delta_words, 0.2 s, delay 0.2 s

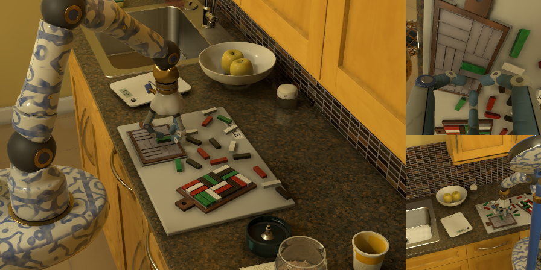R -99 1012 1555, 0 100 -1, 99 0 13, 28, tips 0 -22 132, 19 11 133, -19 11 133. Base. Camera 1056, 0 54 84, 100 1 0

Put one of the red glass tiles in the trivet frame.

R right 58 up 1 near 28 cw 17 open 1t500500500i500500500m500500500 B500500500
